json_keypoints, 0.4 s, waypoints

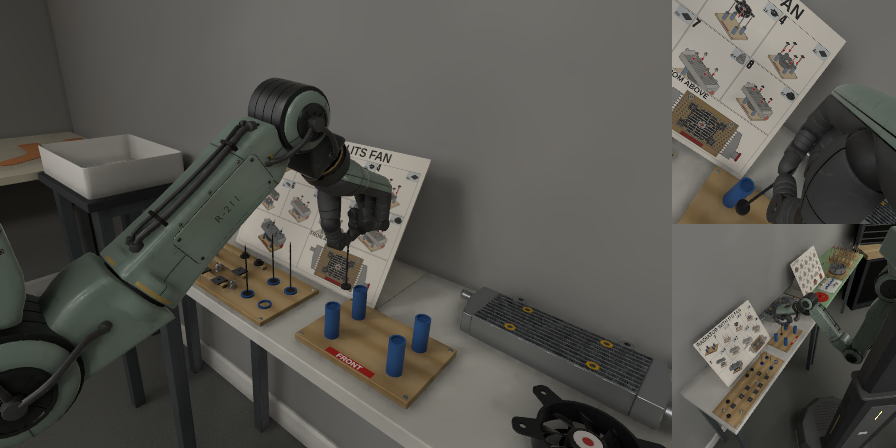R 377 366 161, 7 10 -99, 60 79 12, 0, tips 22 47 129, 25 65 131, 8 52 83, -13 49 73. Base. Camera 384 -228 445, -5 92 -39, 100 7 4
{"arm": {"points": [369.1, 354.3, 279.7, 371.1, 358.4, 159.3, 383.0, 374.3, 161.7], "thumb": [22.0, 46.5, 128.9], "index": [24.8, 64.8, 130.8], "middle": [8.1, 52.4, 83.0], "ring": [-13.2, 49.4, 73.5]}, "base": [0.0, 0.0, 0.000]}

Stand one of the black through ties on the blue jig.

{"arm": {"points": [461.4, 323.5, 272.8, 464.2, 327.1, 152.4, 476.1, 343.0, 154.9], "thumb": [22.3, 49.0, 127.9], "index": [25.0, 62.4, 129.7], "middle": [8.0, 52.3, 83.3], "ring": [-13.2, 49.4, 73.4]}, "base": [-0.2, 0.0, 0.000]}
